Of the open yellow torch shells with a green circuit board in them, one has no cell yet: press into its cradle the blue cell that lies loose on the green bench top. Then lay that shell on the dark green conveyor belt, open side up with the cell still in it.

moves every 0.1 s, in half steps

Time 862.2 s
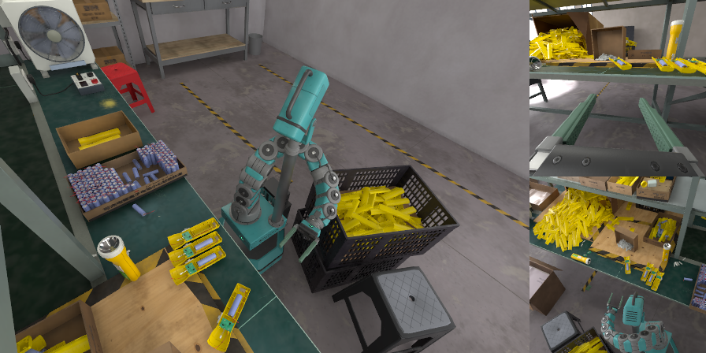C546 R543709354435507424425510565080e570674457

R498498499500500500464
R508486497501496503500
R521468489502488507500
R539448483499480513500
R554434483500472517500
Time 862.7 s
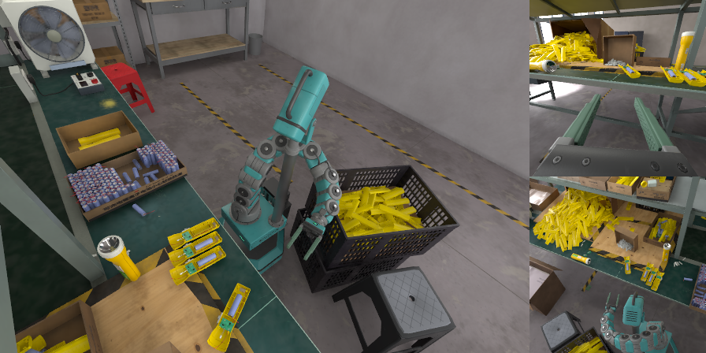C546 R550701352443503418418504557058e568672459

R568426486502466518500
R575422491502466518500
R579420495499466519500
R584420494497464518500
R582418494494464515500
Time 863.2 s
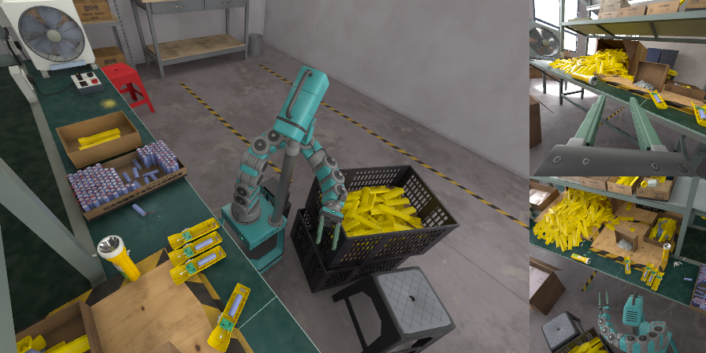C546 R571680349471496404405489529044e561666466

R580416493491466512500
R582416494487468510500
R583414492485468511500
R580414488485470511500
R578414488483470510500
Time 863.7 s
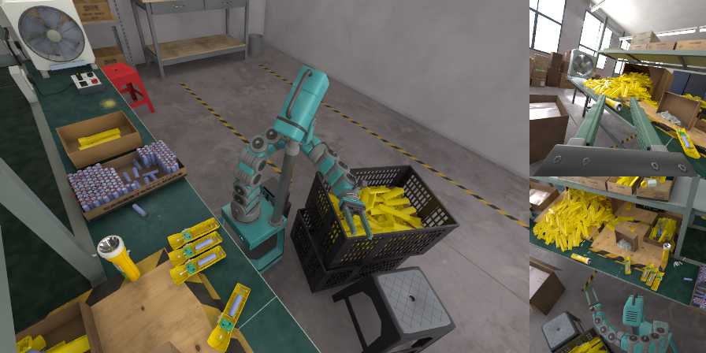C546 R594657347499483401402481504044e560663467

R578412494480470513500
R580412499481472516500
R579416507482472519500e508498484
R579418518479472522500e506502490
R576424532477474525500e504502495
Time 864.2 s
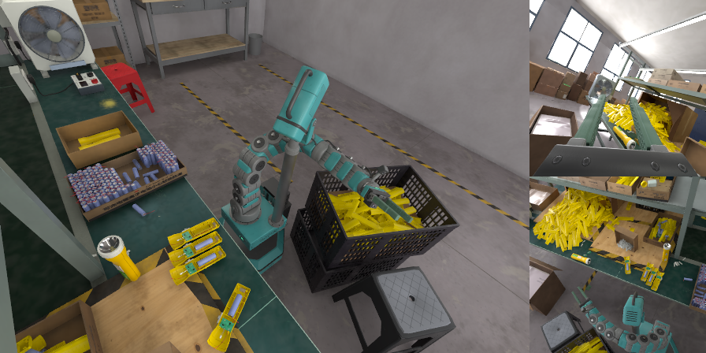C546 R616634349526469409408463486044e561661463

R572430546479476526500e499496502
R565432558479478526500e496496509
R559434568480478529500
R551436578478482530500e491494522
R547438589476484529500e481480527
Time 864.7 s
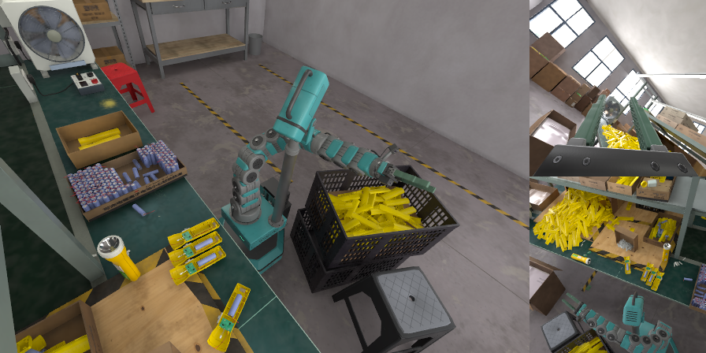C546 R632617367550462422424437481044e559658466

R539440593476486527500e478478528
R529440595476488527500e486492535
R518436597476492527500e491498539
R509434596476494527500e488494541
R498428592475496527500e482480536
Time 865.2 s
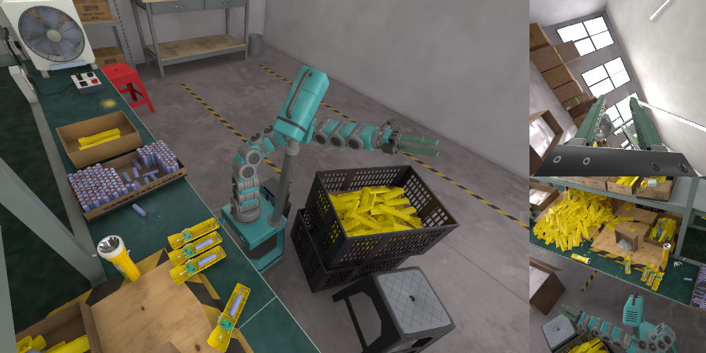C546 R639601392566462435445417492044e555656476

R482426583475500527500e480474535
R467420573476506527500
R454418562478510528500
R442416548481514527500
R436416542484516524500
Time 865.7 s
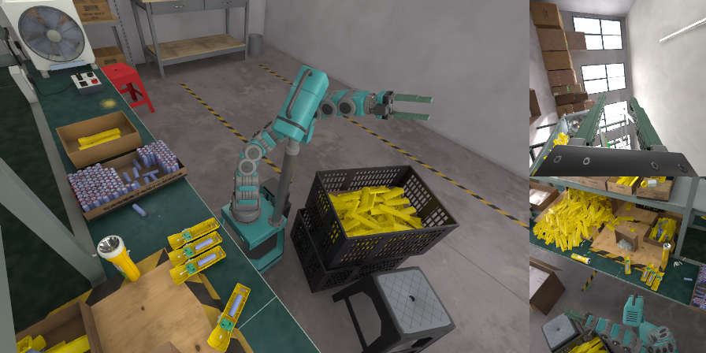C546 R628580409569467436468406514044e550647486

R434420541488518519500
R431422544492518516500
R429424545493518512500
R424428541494516510500
R416434538498514506500
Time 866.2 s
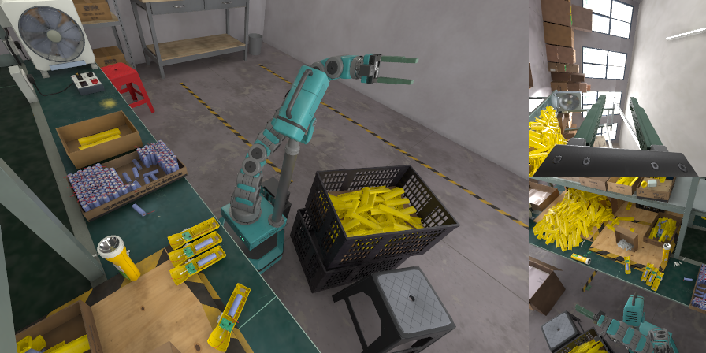C546 R609560421562471427484404524044e545635490

R411440536499514502500
R404446531498514499500e449468497
R396452519499516497500
R391462504501514496500
R389474493506514496500
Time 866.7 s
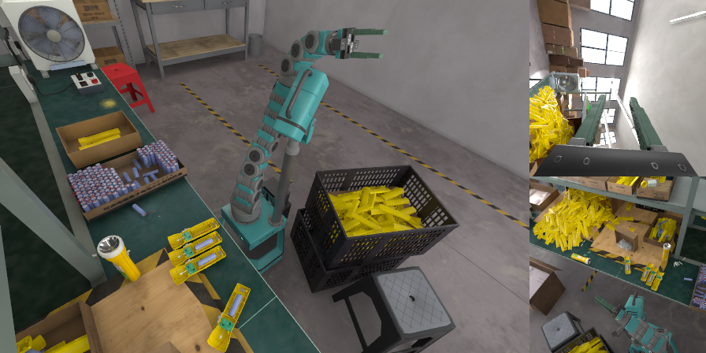C546 R582548426550471419486404526044e531627489

R390482485509514495500
R388492469510514495500
R401502463512510498500
R421510465513508501500
R451508472509506499500
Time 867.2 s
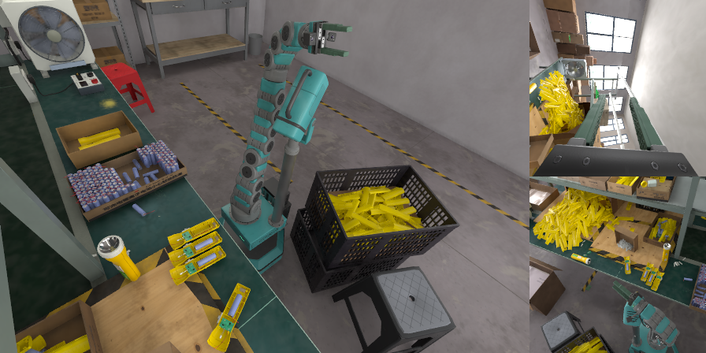C546 R557547418541478412487403518044e518622484

R475504486
hold
hold
hold
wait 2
R494498500
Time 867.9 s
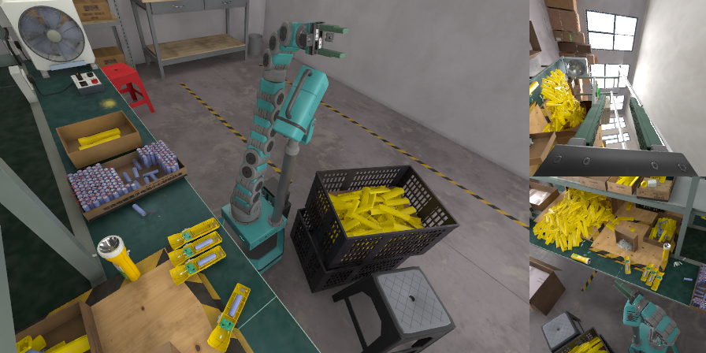C546 R556548417541479411486402517044e518622484

hold
hold
hold
R472508483506502500500
R448516462513504501500
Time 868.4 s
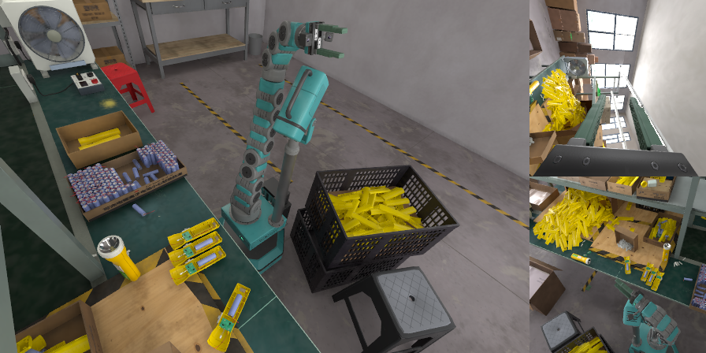C546 R554548416540480411487402516044e516622483

R430526444517504500500
R426536437519502501500
R425546434522502500500
R426552432523502501500
R430556432523502501500
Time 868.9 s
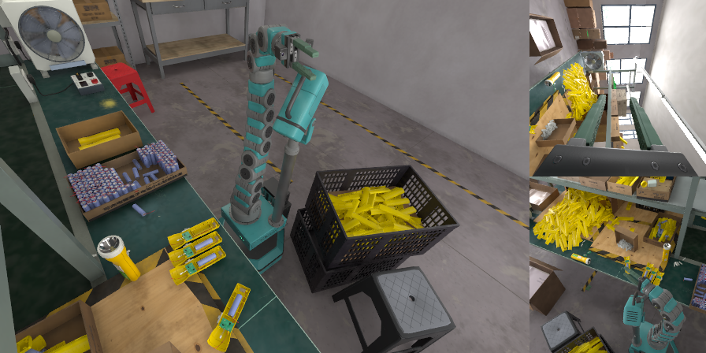C546 R535559399539497408487401498044e507620477

R430560432524504499500e466496476
R432564437523504496500
R433566441523506496500
R428570448522510494500
R427572456521512491500
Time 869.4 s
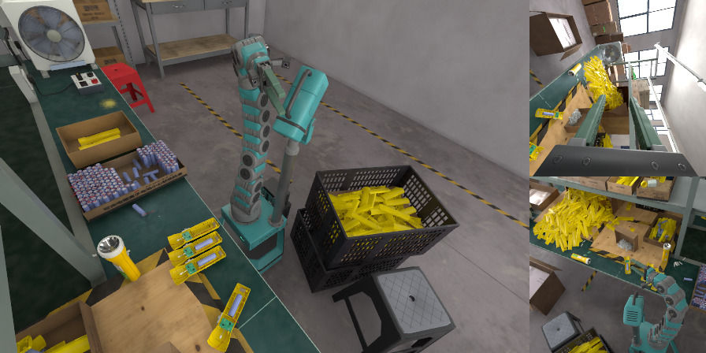C546 R517577382535515408483404478044e501620473

R423576466520514488500
R422578474518518488500
R423580483517522490500
R424582485517522490500e510514517
R423586487517522490500e508514514
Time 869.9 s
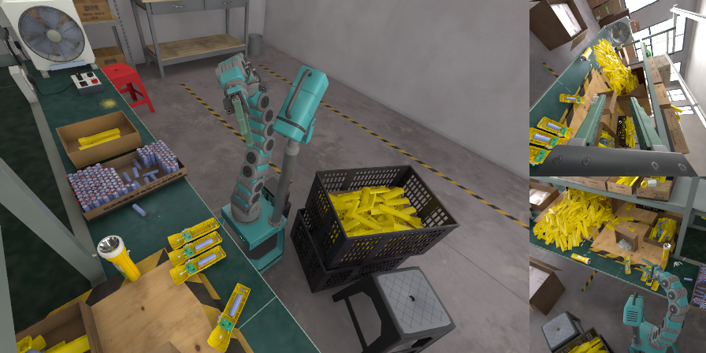C546 R497599375523527406468411467044e502623476

R425586490517524490500e512514509
R426586490517524490500
R426586490517520490500
R423586487520518488500e505504472
R422580486520518488500e500500461
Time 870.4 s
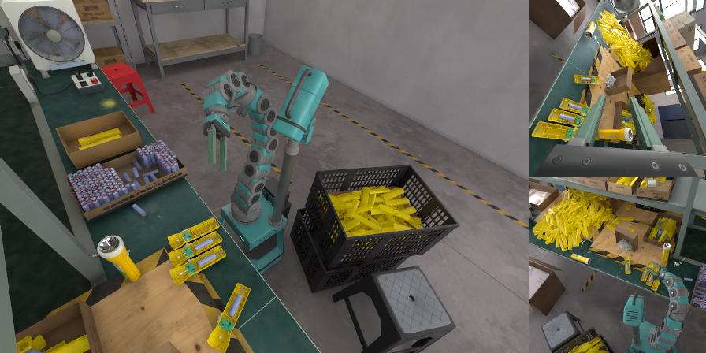C546 R477622372509539408453421461044e504627475

R418580485520516487500
R418578485521514485500e473494453
R418572485521514485500e469492443
R416570484521514485500
R413570487522512483500
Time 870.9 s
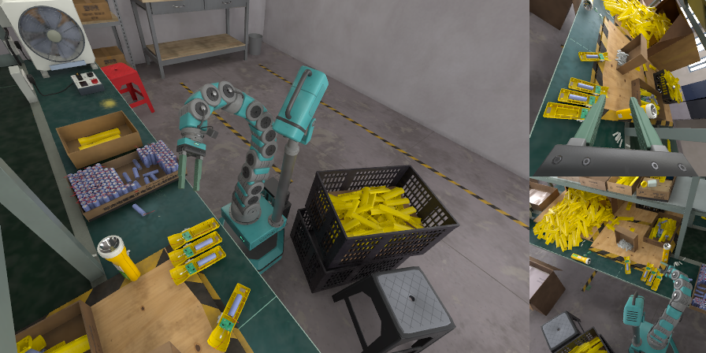C546 R455643367504555417437437455044e495626462

R414570494522512483500
R416572501522512483500
R417572508521512480500
R418572517523514481500
R420572524523514481500
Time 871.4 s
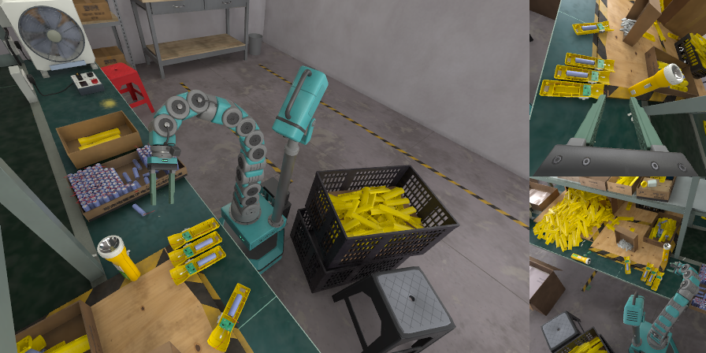C546 R432663368507570429422459452044e476626451

R423570532522514483500
R421570538523514481500
R424568541523512481500e424516470
R426570540521510480500e418520474
R429566539518508481500e412526483
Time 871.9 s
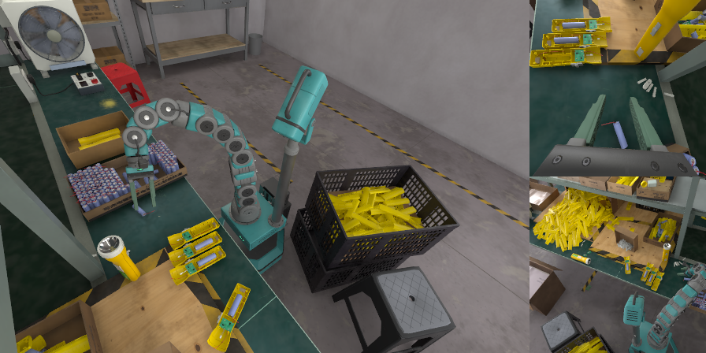C546 R413681377512581442412482456044e455631443

R431564538516506481500
R444554532512506485500
R459540523508504490500
R480518512
R494506504503500499500
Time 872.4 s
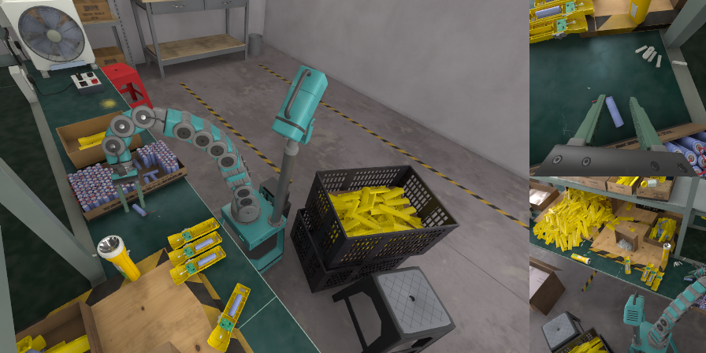C546 R397695385522584451409500459044e438637442

hold
hold
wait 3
R504498501
R506498500
hold
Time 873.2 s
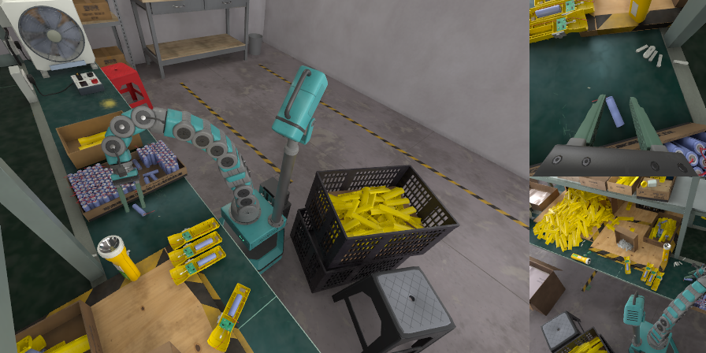C546 R398695385522585452409500459044e438637441

hold
hold
R509506506500496500500
R516516508500494500500
R517526507500494500500
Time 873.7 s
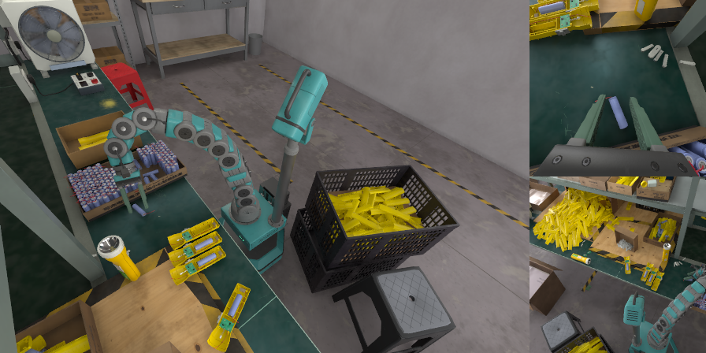C546 R400697385523585452410500457044e439637442

R513530505500494500500
R507528503
R501520503
R499508502
hold
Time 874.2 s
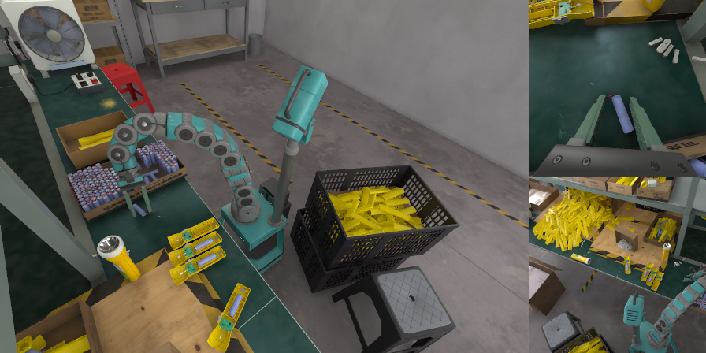C546 R401704386524585453411500455044e440638441

R502498501500500500460
R502498501500500500460
R502498501500500500460
R501498503500500500460
hold
hold
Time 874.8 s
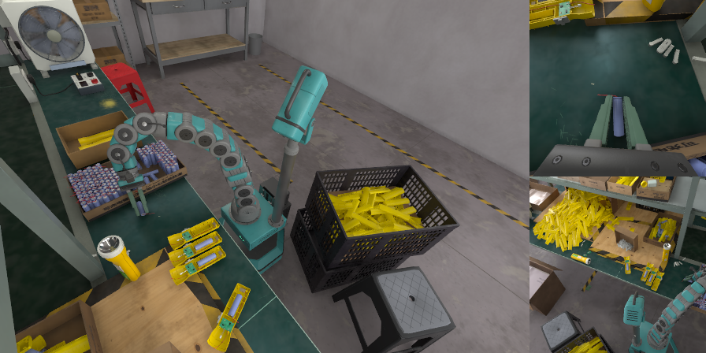C546 R401704386525585453411500454019e440638441

R500498500
hold
hold
hold
R503478499497502501500
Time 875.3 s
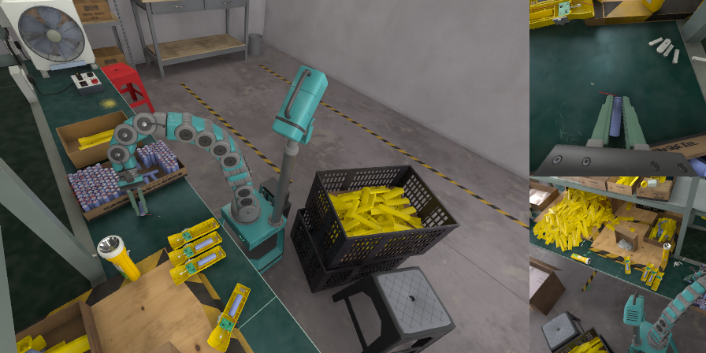C546 R401703386524585453411500455016e440638441

R503458493493504502500
R504454469486506503500
R500462444479510505500
R499474437474514507500
R496482440470516510500
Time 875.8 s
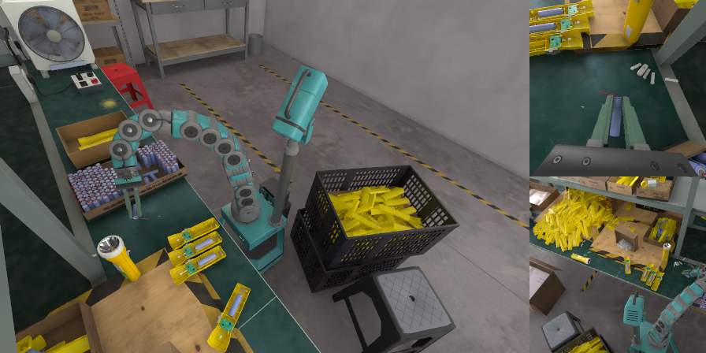C546 R401693374516576437408489463016e444637443

R493486446469518514500
R491486451468518515500
R495484457470518516500
R495484459472520517500
R498482461474522518500
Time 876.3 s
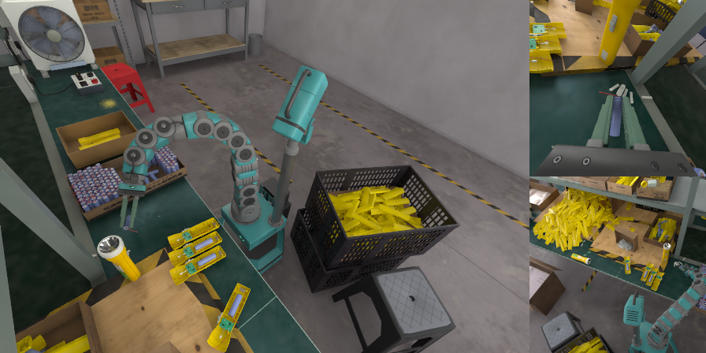C546 R399689361494556418406469485016e454638449

R504482463474524518500
R512484464476528512500
R518486466480530507500
R522492472482532502500
R528494479482532497500
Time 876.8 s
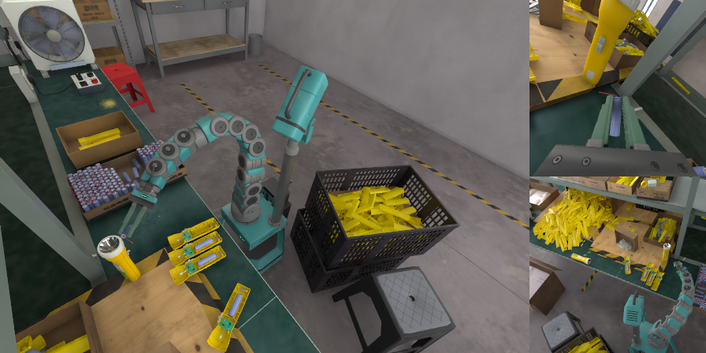C546 R403686352468538413409462517016e465642454

R529494486482534491500
R529498492485532488500
R528496500485532488500
R528500507484532485500
R527496513484532485500
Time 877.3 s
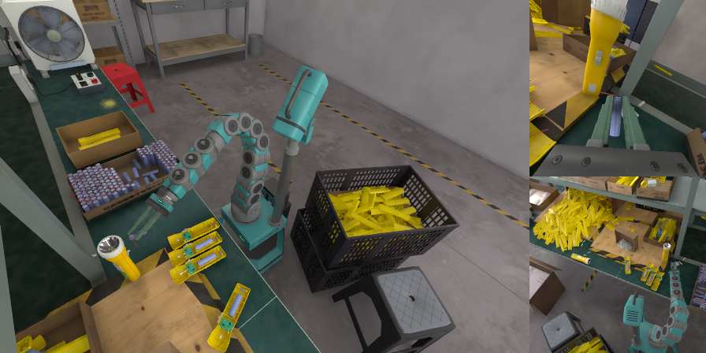C546 R411684351448529420415478548016e474645458

R529498518486532486500
R529498524486532486500
R529492531484532485500
R535490537486534486500e516502513
R541492544491532486500e522494509
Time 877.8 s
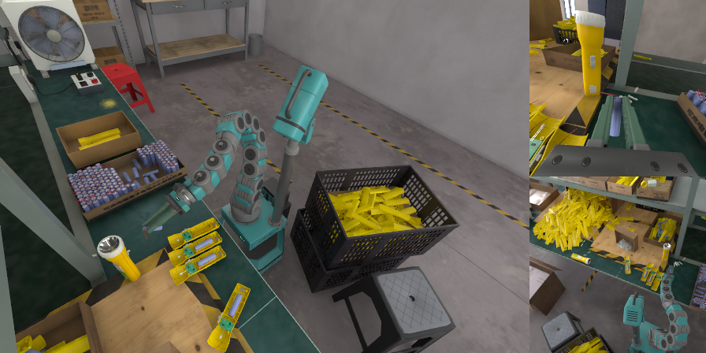C546 R420683359430528434431497572016e479647462

R548492547500528483500e540478507
R553496547507524481500e543472506
R559506542514516480500e522476509
R563516538522508476500e483484510
R564522534527500476500e455490506
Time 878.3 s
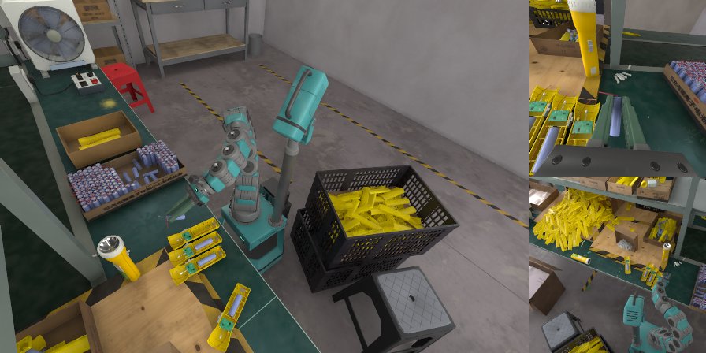C546 R435684371429548449442499581016e484642466

R563528531529496475500e448492497
R563524531527494474500e452490492
R565520532525494473500e457490489
R558510532520496476500
R545502528514500480500
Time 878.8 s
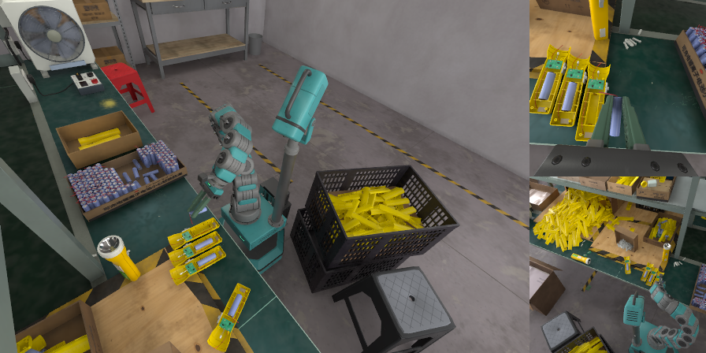C546 R452689380445572458437497578016e472640466

R527500519507500488500
R513498505502500494500
hold
hold
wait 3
R498500499
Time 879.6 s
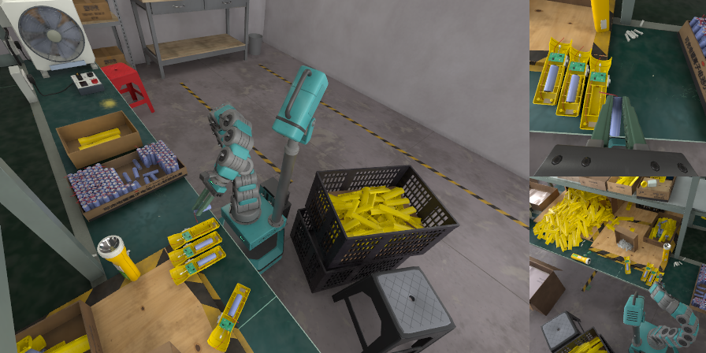C546 R454689381448575460437498578016e471639466

R496500500
hold
hold
R501500496
R502502479496500505500
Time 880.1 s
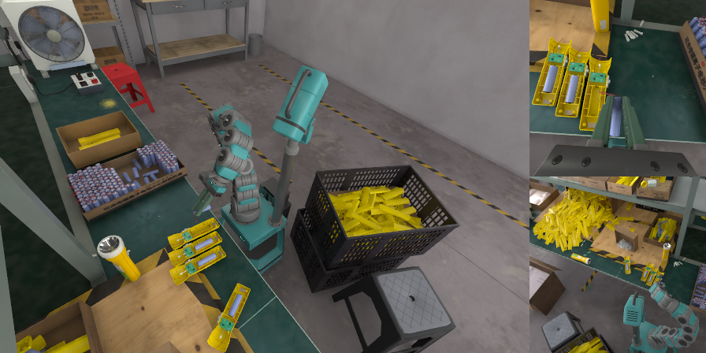C546 R454689381448575460437498578016e471639466

R503504458490498509500
R506508436484496513500
R507514428482496514500
R505522450485496511500
R501524481490496509500
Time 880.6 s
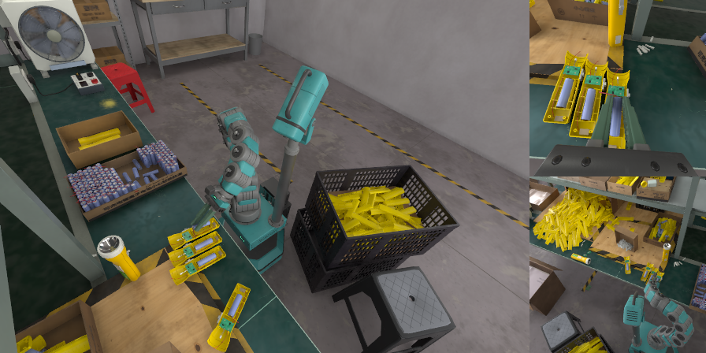C546 R455693366440564451436499577016e483639459

R501520498494498504500
R500516504497500501510
R501506503498500499508
hold
hold
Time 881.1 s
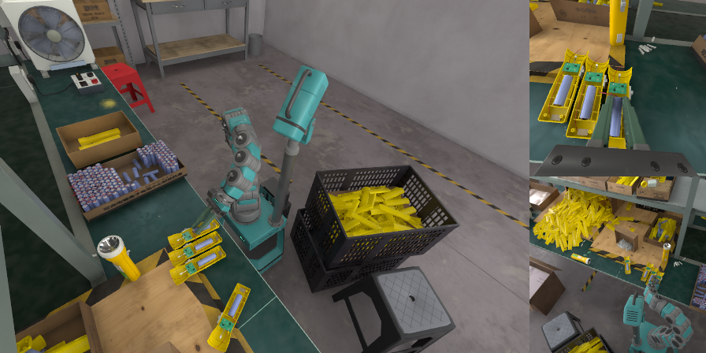C546 R456696366439561449436500577016e486640460

hold
hold
R499498502
R501492503
R503484503
R503482503
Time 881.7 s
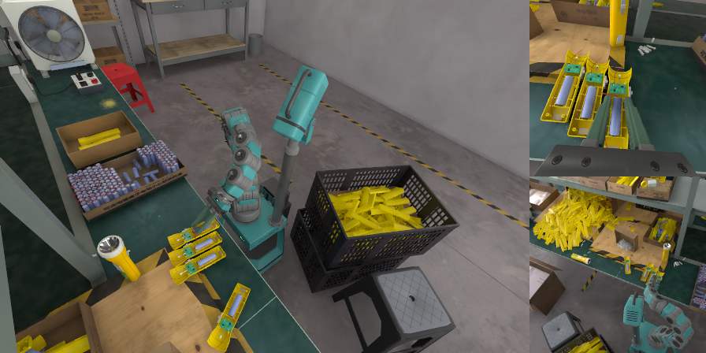C546 R456695366440561449436500577024e485640460

R502484505
R500490504
hold
hold
R497500501502500501476
hold
